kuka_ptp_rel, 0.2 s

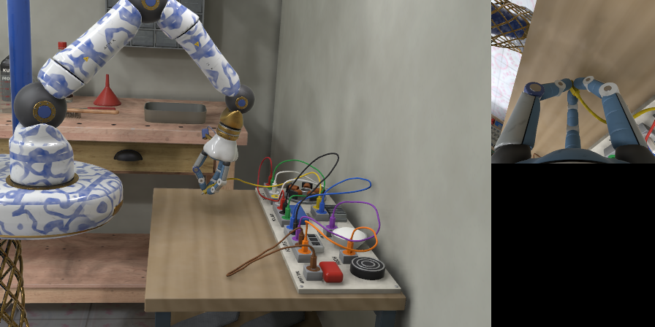R joints -34 39 -8 101 16 55 4, 408 227 65, -28 2 -96, 94 23 -27, 8, tips 0 -11 144, 10 4 145, -13 6 145. Torso joints 529. Base. Camera 665 -1264 562, -10 96 -27, 99 13 6

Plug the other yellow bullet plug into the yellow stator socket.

PTP_REL {A1 3.06, A2 -4.12, A3 2.24, A4 -0.04, A5 0.84, A6 0.10, A7 -6.83}
GRIP(0.0)
SET_thumb({thumb_x 0.0, thumb_y 1.7, thumb_z -1.6})
SET_index({index_x -2.1, index_y -1.0, index_z -2.0})
SET_middle({middle_x 2.2, middle_y -1.0, middle_z -2.0})
